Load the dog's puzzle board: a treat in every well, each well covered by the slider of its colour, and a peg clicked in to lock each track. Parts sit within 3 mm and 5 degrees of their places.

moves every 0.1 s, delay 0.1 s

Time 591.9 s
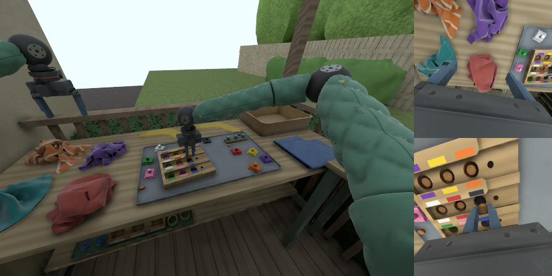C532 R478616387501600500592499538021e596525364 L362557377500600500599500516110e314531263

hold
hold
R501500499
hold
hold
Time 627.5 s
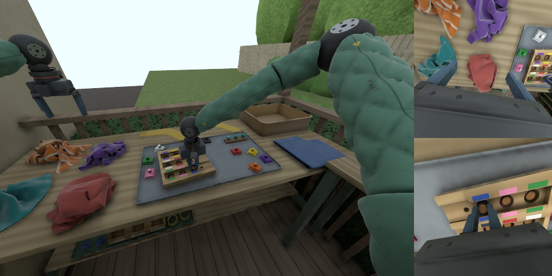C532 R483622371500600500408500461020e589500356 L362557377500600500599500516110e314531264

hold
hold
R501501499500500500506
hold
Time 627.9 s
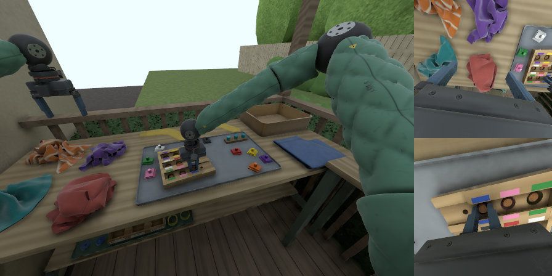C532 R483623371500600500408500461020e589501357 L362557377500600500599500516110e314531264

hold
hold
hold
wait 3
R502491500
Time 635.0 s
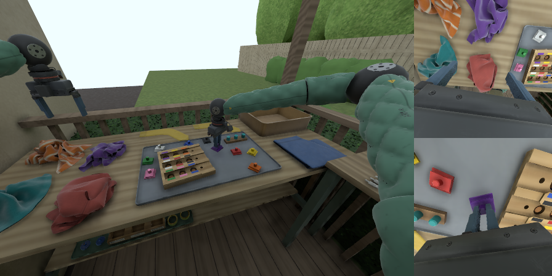C532 R511613407500600499431500427014e620522354 L361557377500600500599500516110e314531263

R456501506501519500500
R459502505500518500500
R464504505500516500500e461500513
R474507504501512501500e471500509
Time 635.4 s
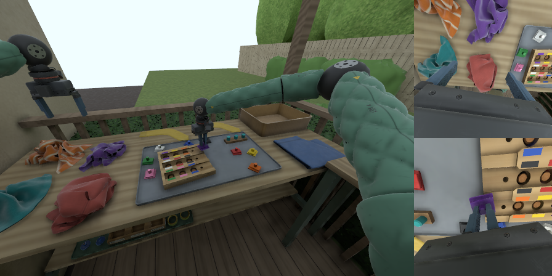C532 R492614410501600499414500450014e602521361 L361557377500600500599500516110e314531263

R485508502501507501500
R494505500500503500500
R499502499500501500500
hold
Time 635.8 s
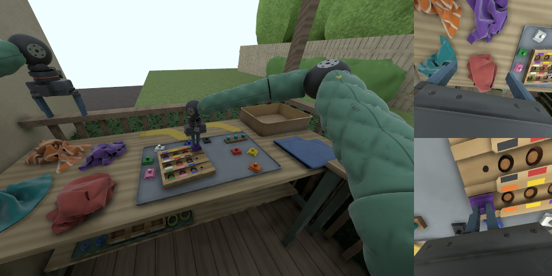C532 R483616411500600500408500461014e594521364 L362557377500600500599500516110e314531263

hold
hold
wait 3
R502500499
hold
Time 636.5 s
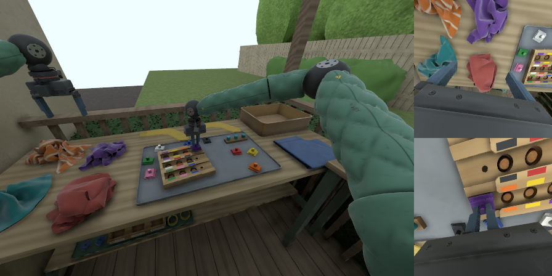C532 R483616411500600500408500461014e593521364 L362557377500600500599500516110e314531263

hold
hold
R501503500
R501507500
R501508500
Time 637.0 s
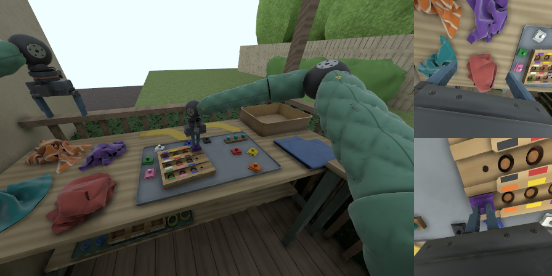C532 R484617411500600500408500461014e594521364 L362557377500600500599500516110e314531263

R501507499
hold
hold
hold
R496501497500500500513
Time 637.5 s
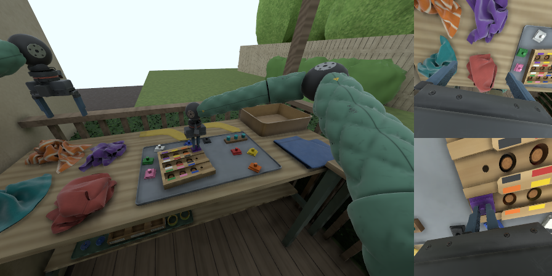C532 R484619411500600500408500461014e593523364 L362557377500600500599500516110e314531263

R488501494
R478500490
R471500487
R467500485
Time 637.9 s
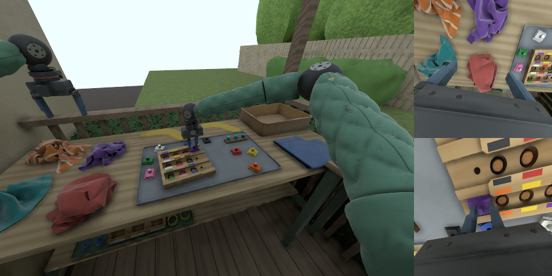C532 R478619409500600500408500461027e589523366 L362557377500600500599500516110e314531263

R467500485
R466500484e468500505
R466500484e468499504
R467500485e468502504
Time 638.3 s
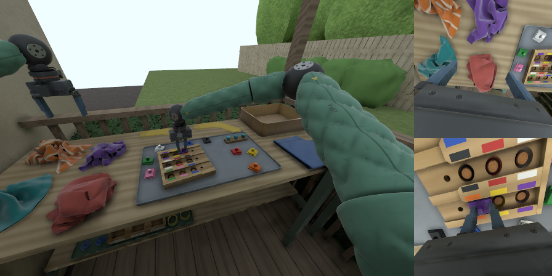C532 R465619403501600500408501461027e577522368 L362557377500600500599500516110e314531263

R468500485e469503503
R470500486e471502502
R473500488
R482500491
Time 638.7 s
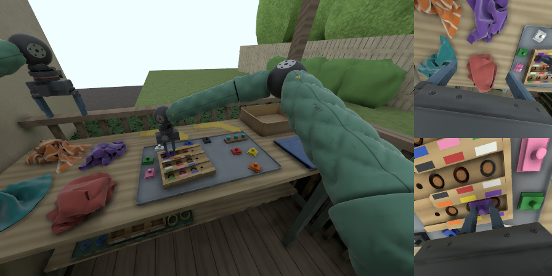C532 R449619396501600500408501461027e564521369 L362557377500600500599500516110e315531263

R490501494
R496500497
hold
R503500500
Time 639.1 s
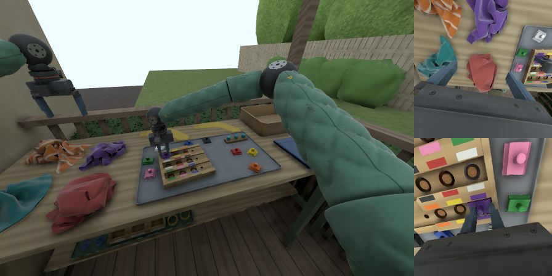C532 R443619394501600500408501461027e559522369 L362557377500600500599500516110e315531263

R505500501
R504500501
hold
hold
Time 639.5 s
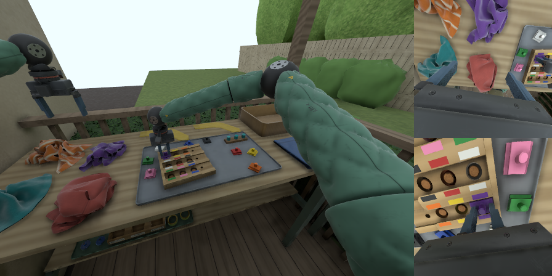C532 R444619394500600500408500461027e560522369 L362557377500600500599500516110e315531263

R501492499
R502483499
R506482500
R511487501500499501500
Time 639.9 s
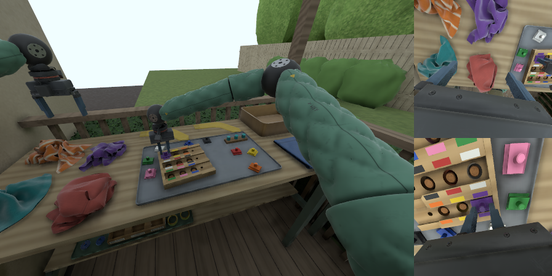C532 R444616394500600500408500461027e561520368 L362557377500600500599500516110e315531263

R520493502500498501500
R530498503500496500500
R540500505500495500500e532499497
R548501506500494500500
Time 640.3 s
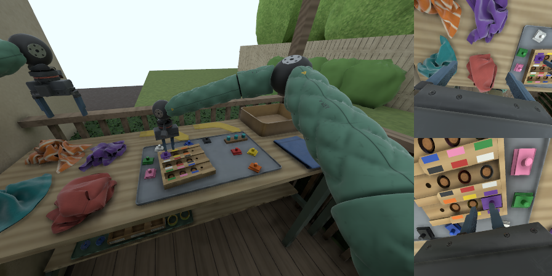C532 R452612395500600500409500458027e569518367 L362557377500600500599500516110e315531264

R553500506500494500500
R554500506500493500500
R556500507500493500500
R554501507500493499500e543503489
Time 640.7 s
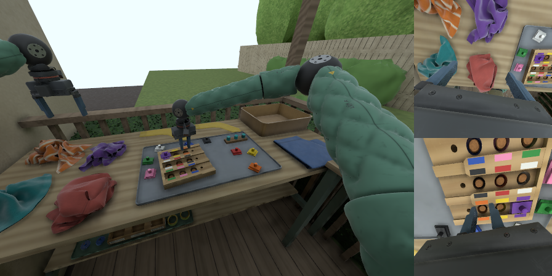C532 R474612398499600500414500449027e590519364 L362557377500600500599500516110e315531263

R555501507500493499500e542503487
R554500506500493500500e543505485
R555501506500494500500e542507484
R555500507500494500500e540507483
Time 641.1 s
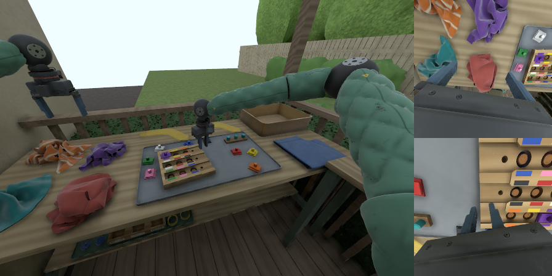C532 R497612402500600500420500440027e610520358 L362557377500600500599500516110e314531263

R555500507500493500500e541508481
R554500506500493500500e538510481
R554501507500493499500e536509480
R553501507500493499500e533509480
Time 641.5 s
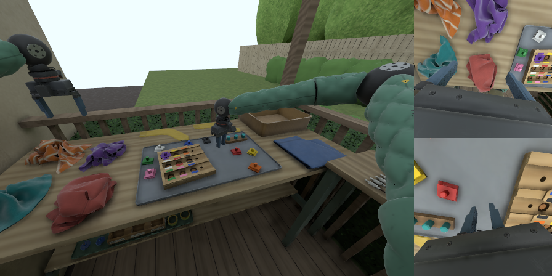C532 R521612405499600500426500432027e629523348 L361557377500600500599500516110e314531263

R554501506500493500500e533510478
R555500506500494500500e532509477
R554501507500494500500e529510478
R549504506500494500500e524510481
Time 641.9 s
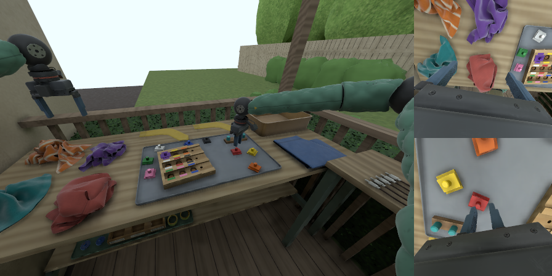C532 R545612408500600500434500425027e645527337 L361557377500600500599500516110e314531263

R542511505500495499500
R534515504500496499500
R523515502500497500500
R514511501500498500500
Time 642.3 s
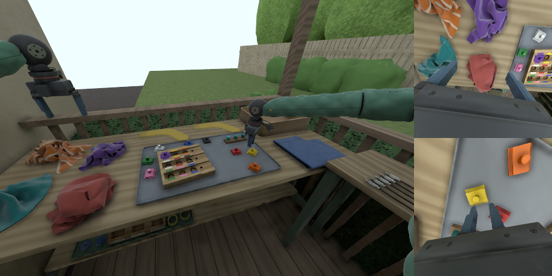C532 R563616411500600500440500420027e655532330 L361557377500600500599500516110e314531264

R506505500
hold
hold
hold
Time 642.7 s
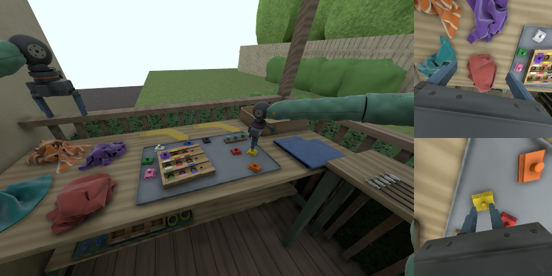C532 R567619411500600500441500419027e657534328 L361557377500600500599500516110e314531264

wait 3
R499500499
hold
hold
R500501499
hold
R500502499
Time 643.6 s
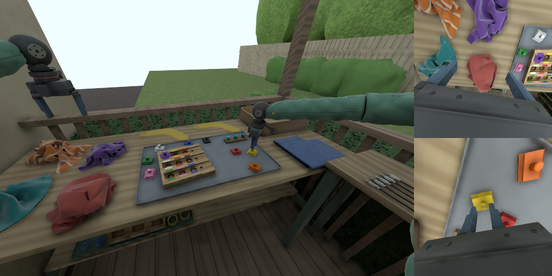C532 R566619411500600500441500419027e657533328 L361557377500600500599500516110e314531264

R500506499
R500512499
R500515499
R500513499
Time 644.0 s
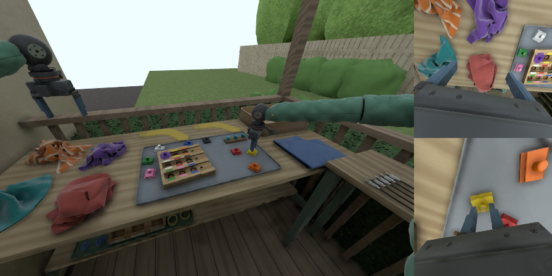C532 R566622411500600500441500419027e656534329 L361557377500600500599500516110e314531264

R500507499
R500503499
hold
R500500499500500500473
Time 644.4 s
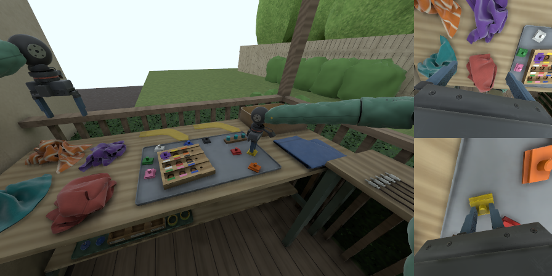C532 R566625411500600500441500419027e656536330 L361557377500600500599500516110e314531264

hold
hold
hold
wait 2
R500491499
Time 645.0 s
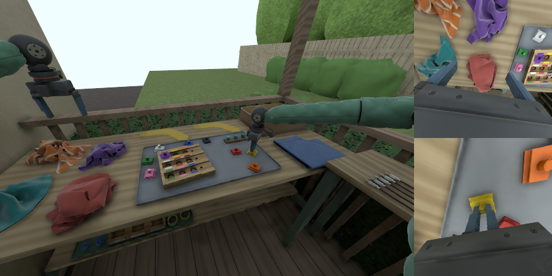C532 R566625411500600500441500419014e656536330 L361557377500600500599500516110e314531264

R497481499e497492501
R490474499501502500500e493488504
R481473499501504500500e488486508
R470482499500505500500e480487516
